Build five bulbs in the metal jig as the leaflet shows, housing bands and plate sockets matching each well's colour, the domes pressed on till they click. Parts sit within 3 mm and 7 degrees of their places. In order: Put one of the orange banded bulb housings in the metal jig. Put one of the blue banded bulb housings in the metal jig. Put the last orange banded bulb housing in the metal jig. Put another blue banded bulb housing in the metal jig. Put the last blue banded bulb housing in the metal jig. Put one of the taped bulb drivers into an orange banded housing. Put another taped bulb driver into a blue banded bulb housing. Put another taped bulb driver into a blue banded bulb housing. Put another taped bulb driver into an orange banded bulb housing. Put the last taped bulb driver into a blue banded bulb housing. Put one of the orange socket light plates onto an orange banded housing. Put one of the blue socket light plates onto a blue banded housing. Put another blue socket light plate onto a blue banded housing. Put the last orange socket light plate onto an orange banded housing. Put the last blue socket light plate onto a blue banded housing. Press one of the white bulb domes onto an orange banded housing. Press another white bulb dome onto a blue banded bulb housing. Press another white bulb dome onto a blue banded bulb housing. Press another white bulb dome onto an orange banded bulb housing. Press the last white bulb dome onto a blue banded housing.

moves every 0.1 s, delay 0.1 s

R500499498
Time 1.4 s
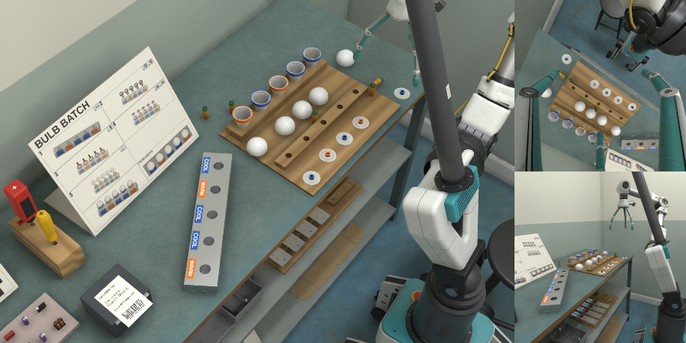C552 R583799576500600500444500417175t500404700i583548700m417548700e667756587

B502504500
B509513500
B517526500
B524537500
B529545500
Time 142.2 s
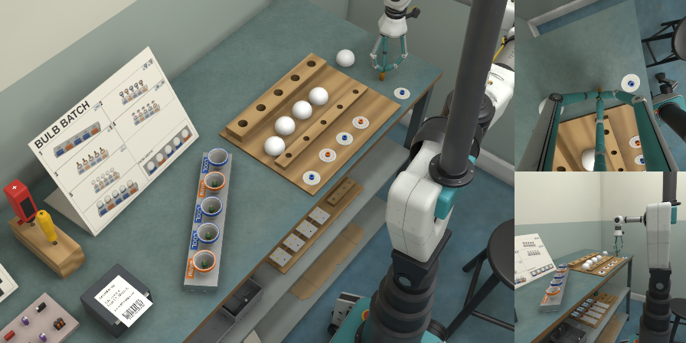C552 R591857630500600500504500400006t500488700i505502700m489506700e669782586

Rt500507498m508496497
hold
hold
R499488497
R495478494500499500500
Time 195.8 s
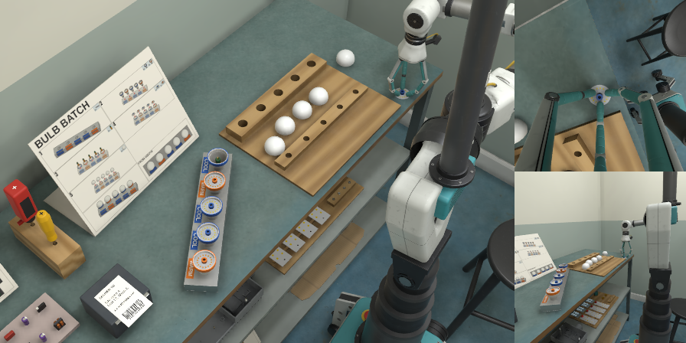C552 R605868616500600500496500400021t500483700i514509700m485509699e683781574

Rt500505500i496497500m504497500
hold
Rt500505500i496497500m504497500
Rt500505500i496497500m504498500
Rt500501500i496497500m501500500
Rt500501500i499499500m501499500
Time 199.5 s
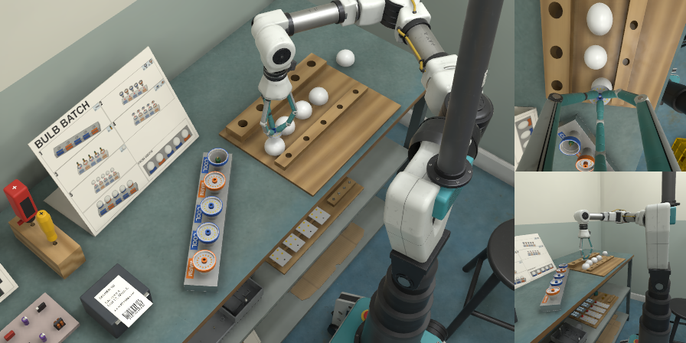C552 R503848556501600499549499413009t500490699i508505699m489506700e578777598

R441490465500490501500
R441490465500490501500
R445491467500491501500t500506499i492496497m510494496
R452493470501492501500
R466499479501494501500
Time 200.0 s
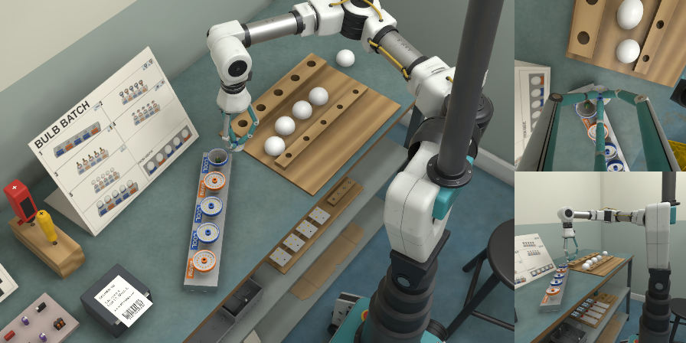C552 R478844542501600499561499421009t500489699i508505699m489506700e553775584

R480505487
R492506494
R497504498
hold
R500500498
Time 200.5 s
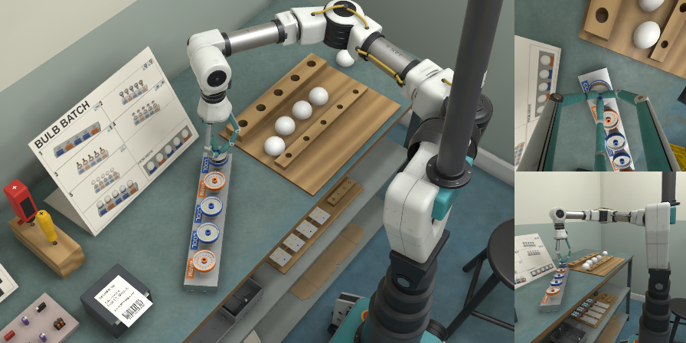C552 R471846538500600500564500423009t500489700i508505699m489506700e549776580

hold
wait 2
R501504499
R501508500
R501511500
R500510500
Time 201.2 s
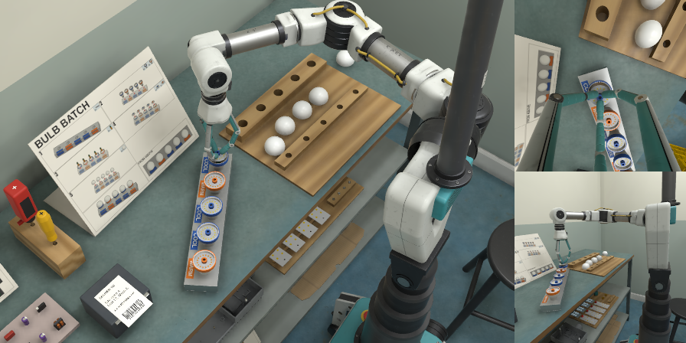C552 R471848538500600500564500423009t500489700i508505699m489506700e549777581

R500508499
R500507499
hold
hold
hold
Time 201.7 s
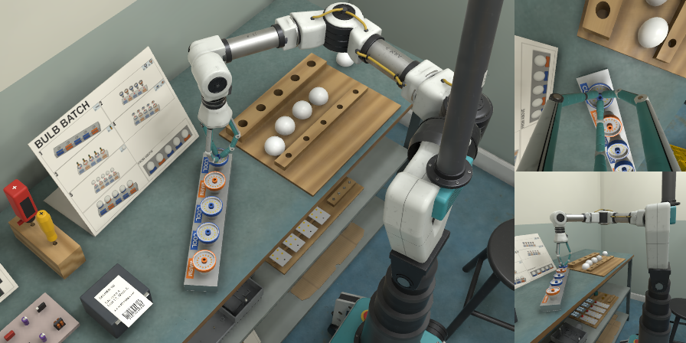C552 R471851538500600500564500423009t500489700i508505699m489506700e549779581

Rt500503499i496498499m505497498
Rt500499500i500500501m500500501
Ri501500500m499500500
Rt500498500i501501500m498501500
Rt500498500i502501500
Rt500497500i503502500m497502500
Rt500494500i505503500m495503500
Ri506503500
Rt500495500m496502500
Ri504502500
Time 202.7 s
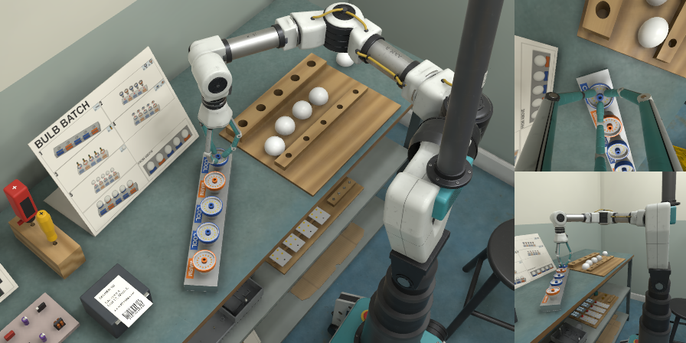C552 R471851538500600500564500423021t500482699i513508699m485509699e549779581

R500497498i504502501
R500491499t500501500i501500500m500500501
R500486499t500505499i494496499m506497499
R500485499t500507498i491495497m509495497
R501488498t500506498i492496498m508496497
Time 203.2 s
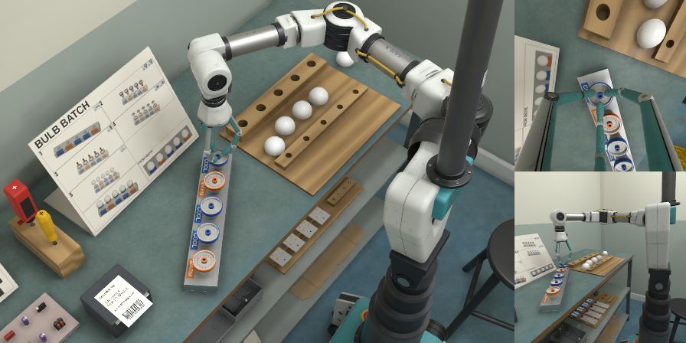C552 R471848538500600500564500423012t500486698i509505697m489506698e549777580

Rt500497501i505503502m496502502
Rt500495502
hold
hold
R507496502t500497500i503502500m497502500
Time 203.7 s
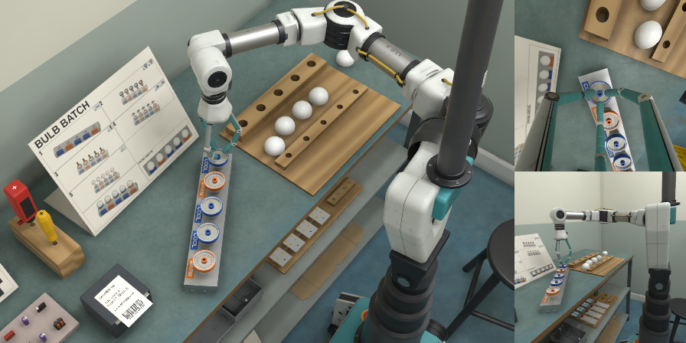C552 R471847538500600500564500423020t500483699i514508699m486508700e549776580

R515493507500498500500t500492500i508504500m493504500
R529495514500496500500t500487500i512507500m488507500
R541499521500495500500t500484500i514508500m486508500
R550503525500494500500t500484500i515509500m485509500e546501530
R554505527500493499500t500488500i511506500m489506500e551501530
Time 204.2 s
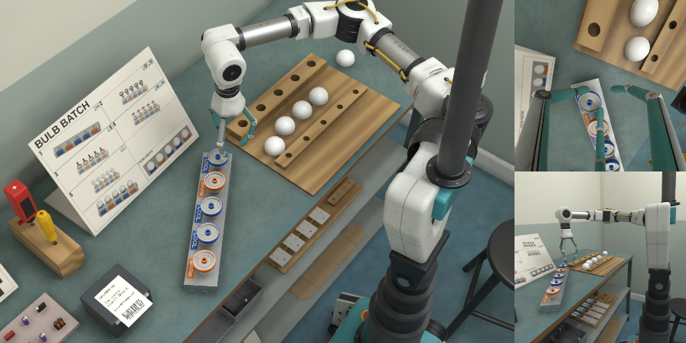C552 R483846545500600500568500427059t500463699i531518699m469518700e561776589

R555505527500492499500
R554506526500493499500
R549506523500494499500
R541508519500495499500
R527510512500496499500
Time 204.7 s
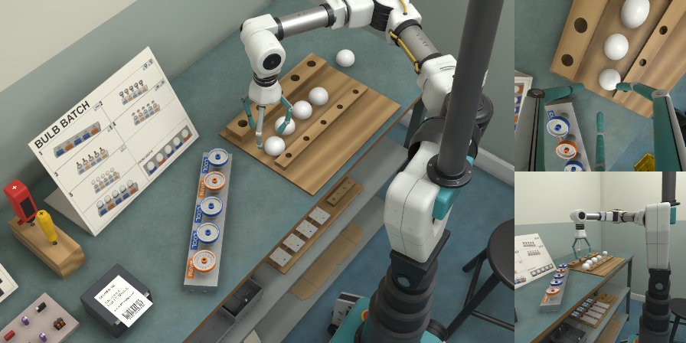C552 R505849556500600500575500434073t500457699i537521699m463521700e582778600

R515511506
R506508501
R502504499
hold
hold
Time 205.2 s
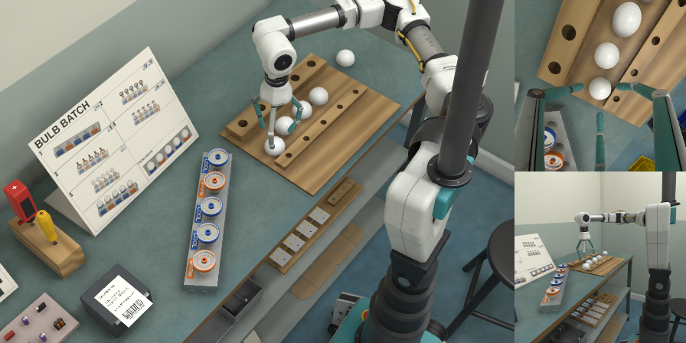C552 R509852558501600500576499436073t500457699i537521699m463521700e586779601

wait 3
R500507499
R500515499
R500521499
R501522499
R501519499
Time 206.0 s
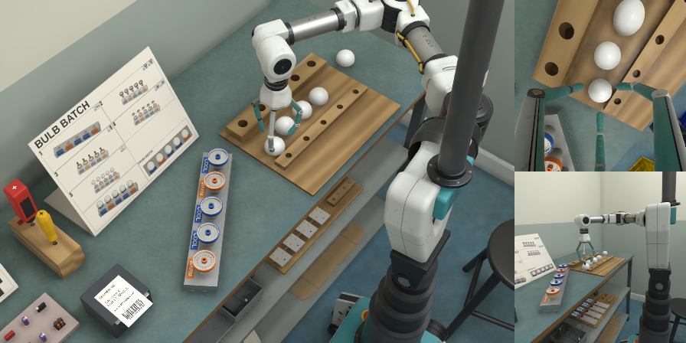C552 R509858558501600500576499436073t500457699i537521699m463521700e586782601

R501516499
hold
R500504498
hold
hold
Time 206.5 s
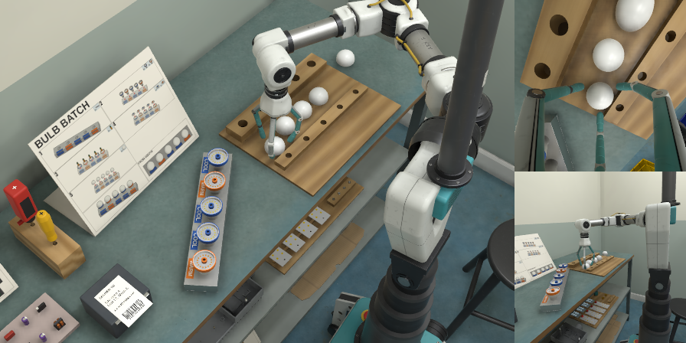C552 R509863558501600500576499436073t500457699i537521699m463521700e586784601

hold
Rt500503500i497499500m503499500
Rt500505500i496498500m505498500
Rt500505500i496498500
Rt500505500i496497500m505497500
Rt500505500i496497500m505497500
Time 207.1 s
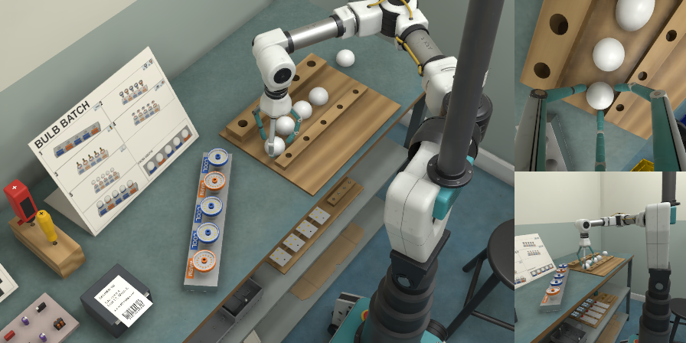C552 R509863558501600500576499436062t500463699i533519700m468519700e586784601

Rt500505500i496497500m505497500
Rt500505500i495498500m505497500
Rt500505500i495498500m505497500
Rt500500499i495498500m501499500
Rt500506498i493496498m508495497
Rt500517496i480488494m521487493
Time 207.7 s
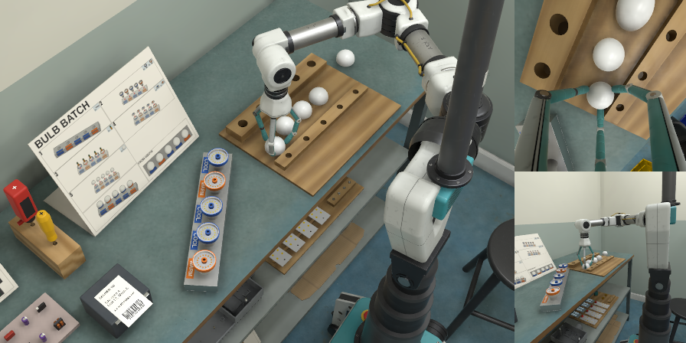C552 R509863558501600500576499436051t500468699i527516700m473516700e586784601

Rt500527493i469482488m534481487
Rt500528492i466480487m536479486
Ri466480487
Rm534478486
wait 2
R500488498
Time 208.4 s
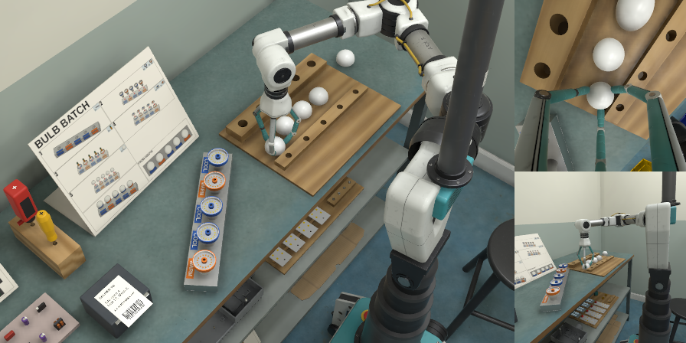C552 R509863558501600500576499436046t500471698i526515699m475516699e586784601

R498476495
R494464484
R489460471500499500500e480481494
R482467457500498500500
R477478447500497500500
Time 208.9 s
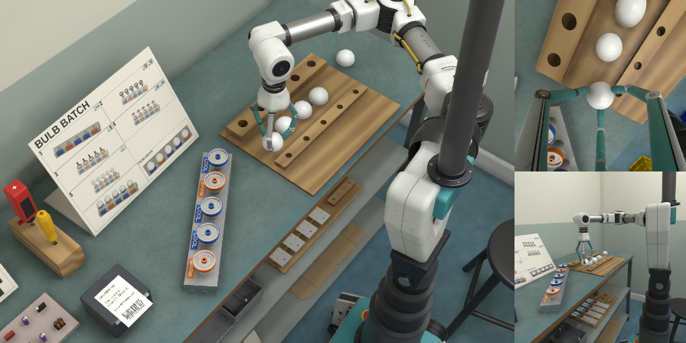C552 R505850551500600500577500436046t500471698i526515699m475516699e580778599

R474487440500497500500
R474491438500497500500i466481487m534477486
R474492438500497500500
R474492438500497500500
R474492438500497500500
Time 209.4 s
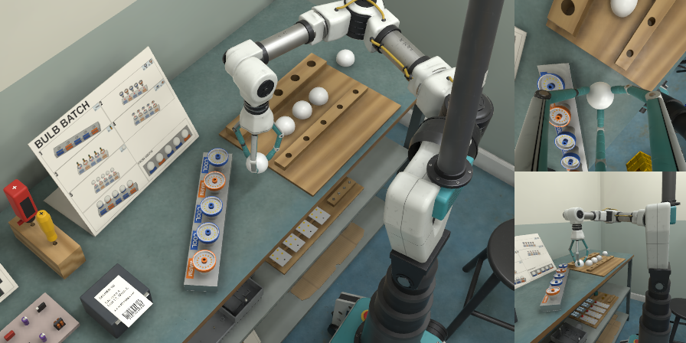C552 R494846525501600500580499440046t500471698i525515699m474515699e557776587

R474492437500497501500e454495463
R475493437500496501500e456493460
R475493437
R475493438499497500500
R474492438499497500500
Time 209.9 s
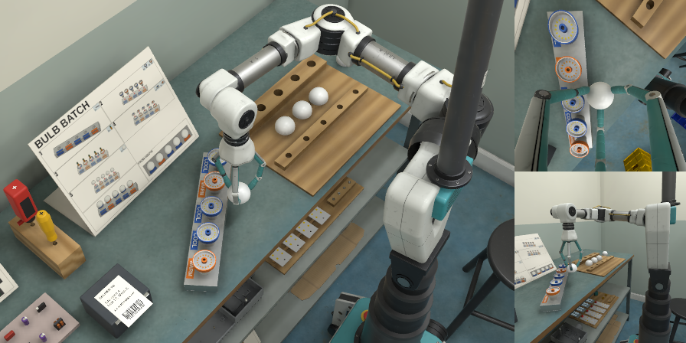C552 R484844498501600500583499444046t500471698i525515699m474515699e537773568

R474492438500497501500
R474492438500497501500
R475493438500497501500
R475493439500497501500
R477494444500497501500
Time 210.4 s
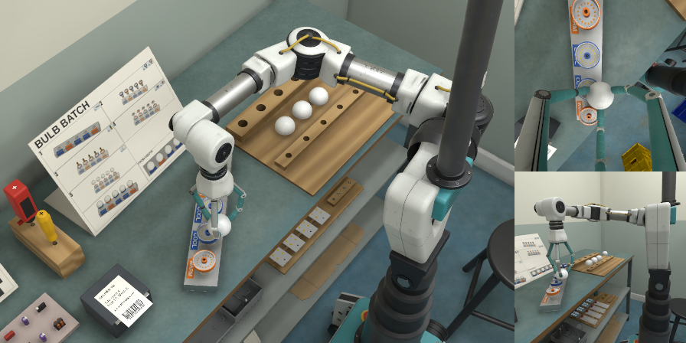C552 R473841472501600500585499448046t500471698i525515699m474515699e523772544

R480496451500497501500
R486501466
R492506480
R497507491
R500504496499500501500
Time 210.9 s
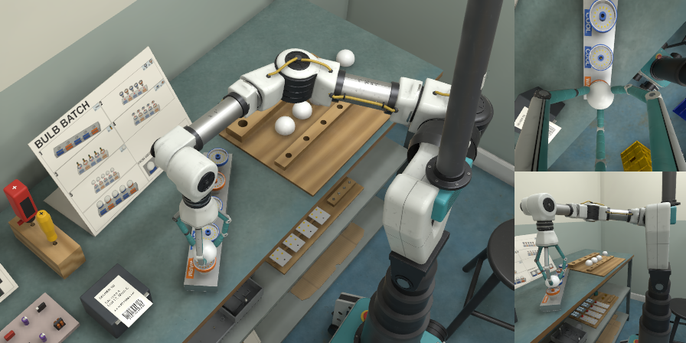C552 R467842458501600500586499450046t500471698i525515699m474515699e519772530

R501501498
hold
hold
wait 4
R501500501
hold
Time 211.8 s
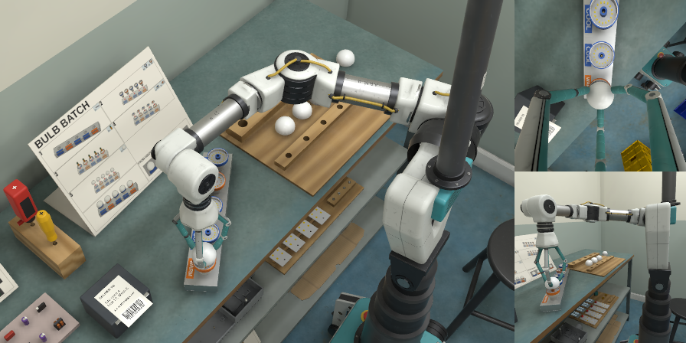C552 R467842458500600499586500450046t500471698i525515699m474515699e519772531

hold
hold
hold
R500504499
R499508499
R499511499
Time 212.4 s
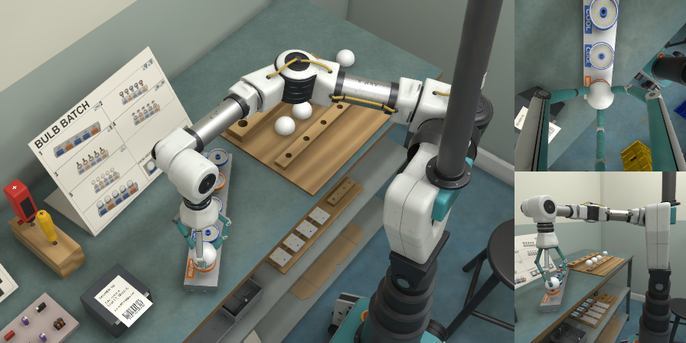C552 R467843458500600499586500450046t500471698i525515699m474515699e519773531

R500510499
R501509500
R501508500
hold
Ri466480486m534476485
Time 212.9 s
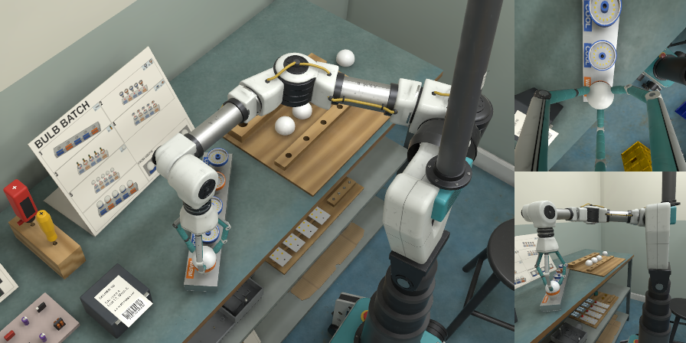C552 R466847458500600499586500450046t500471698i525515699m474515699e519775531

hold
hold
R501505499
R501510499
R501514499i467480487m534478486
R500516499
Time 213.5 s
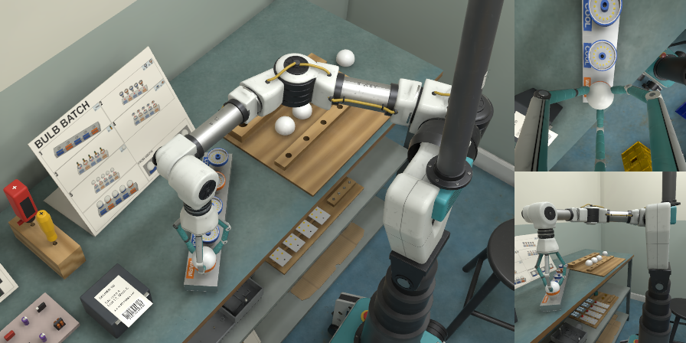C552 R466848458500600499586500450047t500470698i525514698m474514699e519776531

R500516499t500528492i467481488m535480487
R500514499501500499500
R500507499
R500499499
R500494499
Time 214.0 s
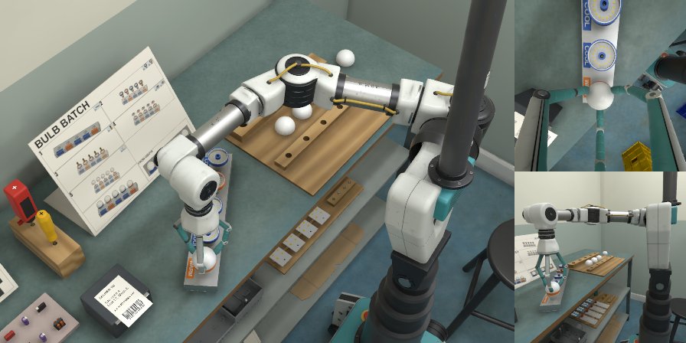C552 R467848458500600499586500450047t500470698i525515698m474515699e519776530

R500490499
R501489499
R501491499
hold
hold
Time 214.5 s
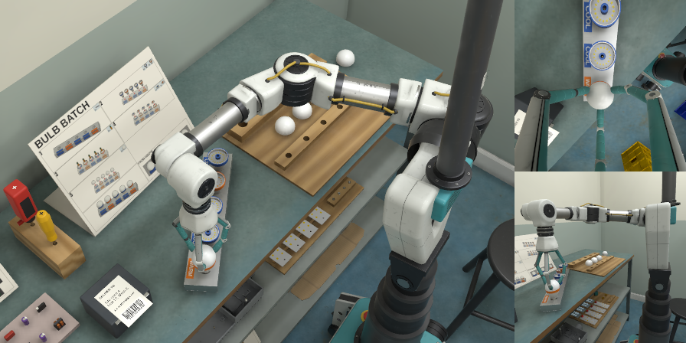C552 R466845458500600500586500450046t500470698i525515699m474515699e519774530

hold
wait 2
R501502500
R501505500
R501508500
R501507499
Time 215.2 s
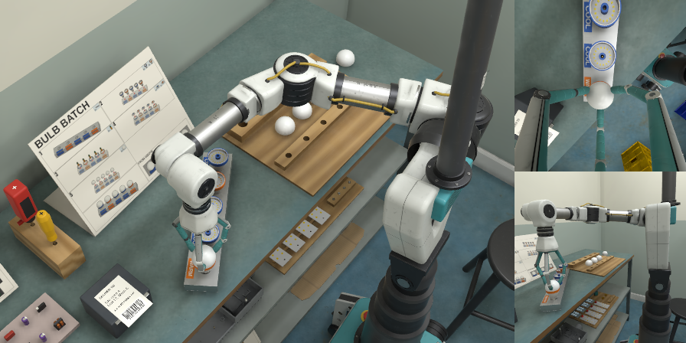C552 R466847458500600500586499450046t500470698i525515699m474515699e519775531

R501505499
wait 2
Rt500520495i474486491m526484491
Rt500507499i491495498m509494498
Rt500499500i501500500m499500500
Rt500499500i501501500m499501500
Rt500499500i501501500m499501500
Rt500499500i501501500m499501500
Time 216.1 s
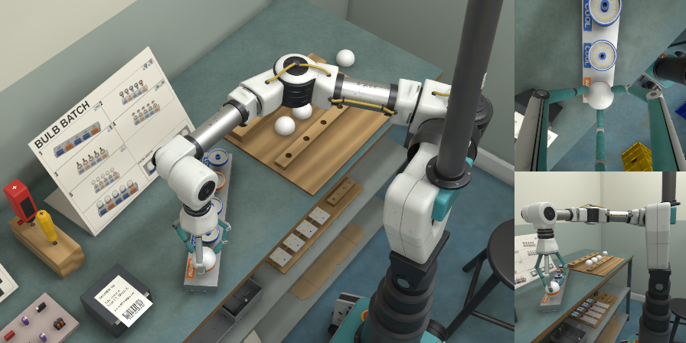C552 R466848458500600500586500450052t500467699i527516699m472517699e519775530

Rt500495500i506503500m495503500
Rt500488500i510506500m490506500
Ri508505500m492504500
Rt500496500
R501497500t500501501
R501488500t500501501
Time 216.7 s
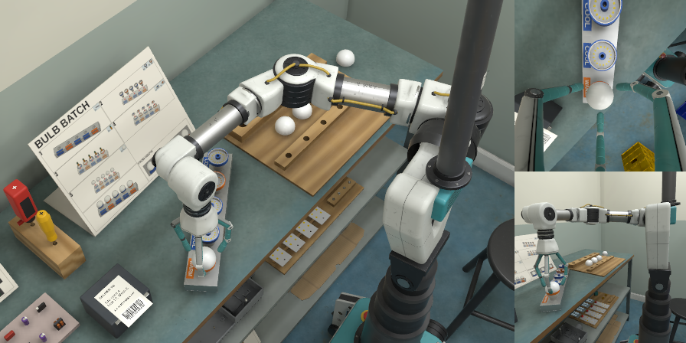C552 R466848458500600500586500450073t500457699i537521699m463521699e519775530

R501478501
R505470510500502500500
R510470522500504500500
R517479539500507500500
R523492551500510500500
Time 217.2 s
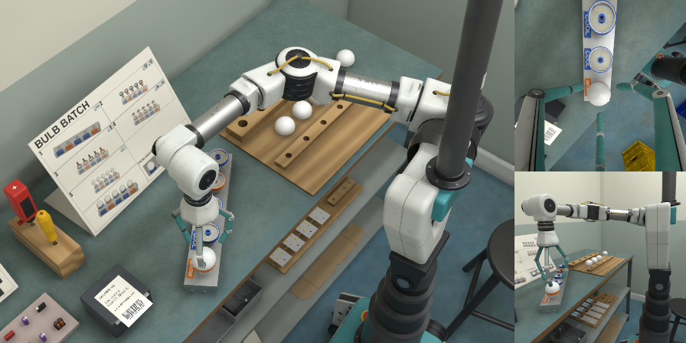C552 R468839463500600500585500447073t500457700i537522699m463521699e521770537

R526501558500511500500
R528505560500512499500
R528506560500512499500
R528506560500512499500
R527506560501511499500
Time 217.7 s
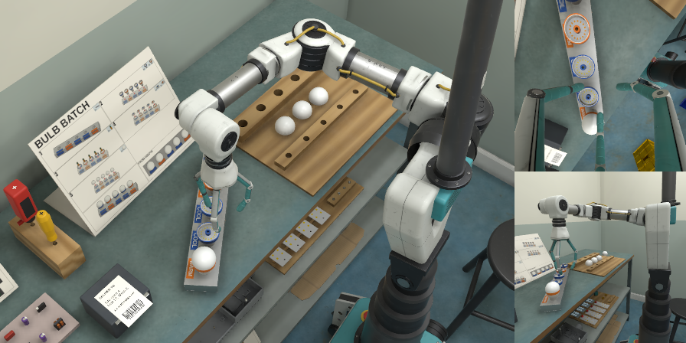C552 R479839488500600499575500434073t500457700i537522699m463521699e533771562

R527506560501511499500
R527506559501511499500
R526505559500512499500
R526505559500512499500
R526505559500512499500
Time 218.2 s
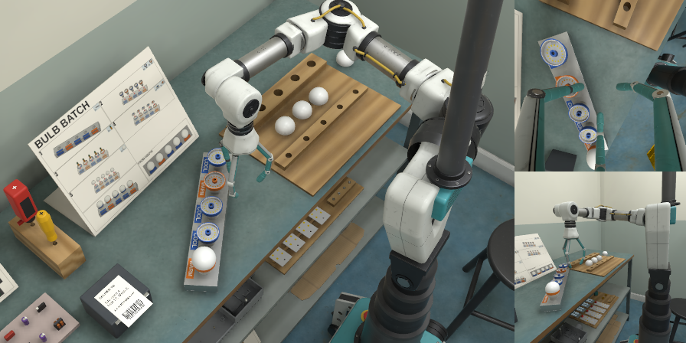C552 R490842514500600499563499422073t500457700i537522699m463521699e552773582

R527506559501511499500
R527506559501511500500
R527505559501511500500
R526505559501512500500
R526505559500512499500
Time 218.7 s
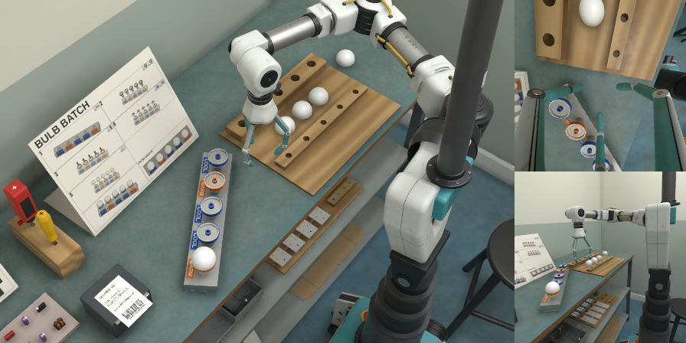C552 R501845541500600499548500413073t500457700i537522699m463521699e574776596

R526505559500512499500
R527505559501512499500e551503515
R526505558501511500500e550502512
R524506552501510500500e542502508
R520507544501509500500
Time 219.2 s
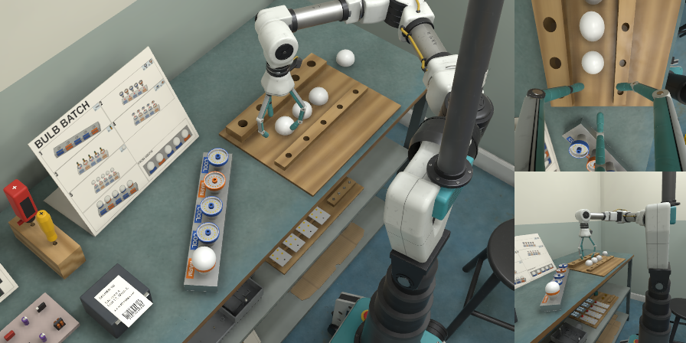C552 R511848567500600499532499405073t500457700i537522699m463521699e595777603

R514510529
R508511516
R503509505500501500500
R500504501
hold
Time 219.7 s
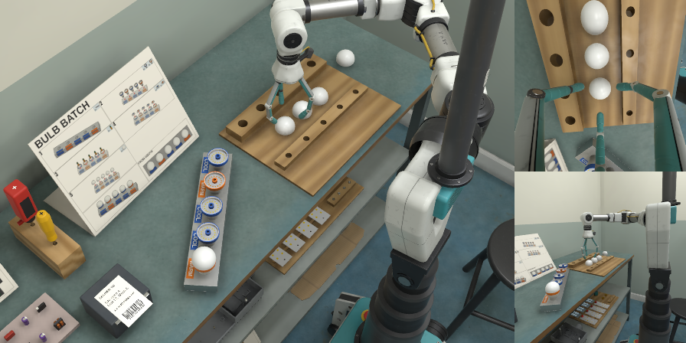C552 R516852577500600499526499403073t500457700i537522699m463521699e601779604

R500499499
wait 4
R500499498
hold
hold
R500506497
R500514496
R501521497
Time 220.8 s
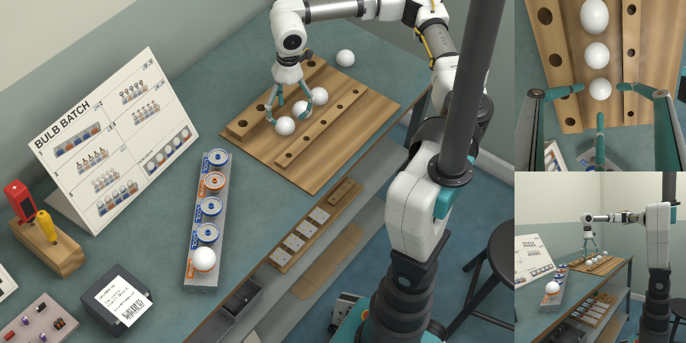C552 R516854577500600500526500403073t500457700i537522699m463521699e601780604

R501523497
R501520498
R501515498
R500509499
hold
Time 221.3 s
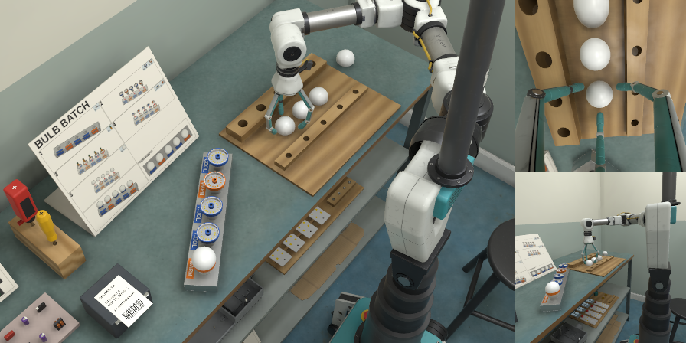C552 R516863577500600499526499403073t500457700i537522699m463521699e601783603

R500500499
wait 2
Rt500505500i496497501m504498500
hold
Rt500505500m504498500
Rt500505500i495497500m504498500
